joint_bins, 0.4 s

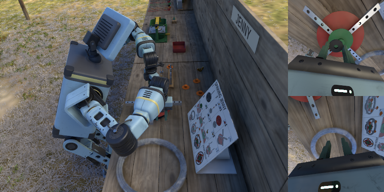R joints 139 69 -95 122 -75 100 -22, 401 -328 1047, 0 0 -100, 97 -25 0, 34. L joints 142 7 -103 98 115 -78 101, 414 -39 1026, 0 0 -100, 27 -96 0, 41. Torso joints 411. Base. Camera 239 -1089 1811, 9 78 -62, 98 -18 -8

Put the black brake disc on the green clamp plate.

128 129 128 128 128 128 127 78 126 125 126 128 126 131 131 73 128 128 128 128
